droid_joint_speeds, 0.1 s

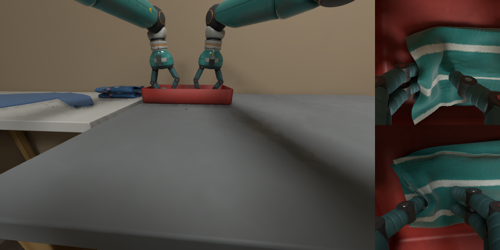R joints 117 29 -65 36 82 -87 -55, 718 -79 837, 13 7 -99, 6 100 8, 31, tips 0 -25 145, 12 23 147, -12 24 147. L joints 123 29 -86 29 -76 81 -67, 725 86 837, 11 -10 -99, -5 -99 10, 28, tips 0 23 146, 12 -22 146, -12 -22 146. Torso joints 343. Base. Head 0 22. Camera 183 0 902, 93 0 -37, 0 -100 0

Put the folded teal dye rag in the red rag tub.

[0.03, 0.05, 0.02, 0.04, 0.01, -0.06, 0.00, 0.76, 0.000, 0.000, 0.000, 0.000, 0.000, 0.000, 0.000, 0.000, 0.000, 0.04, 0.04, 0.01, 0.02, 0.01, 0.05, -0.01, 0.78, 0.000, 0.000, 0.000, 0.000, 0.000, 0.000, 0.000, 0.000, 0.000, 0.000, 0.000, 0.000, 0.00, 0.00, 0.00]
